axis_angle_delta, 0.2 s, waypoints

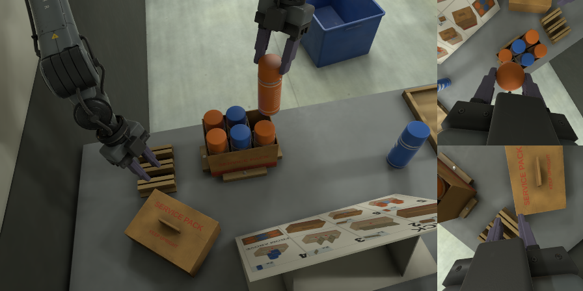R 649 -308 145, 21 27 -94, 78 -62 0, 30. L 551 5 322, 27 -27 -93, -71 -70 0, 51. Base. Camera 1050 -126 819, -54 -1 -84, 14 98 -10

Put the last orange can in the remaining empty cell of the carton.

right position: 0.1 0.0 0.0
left position: -1.7 -1.8 -1.6; rotation: -0.39 0.87 -0.31 0.2; gripper: 4.1
base: 0.0 0.0 0.0
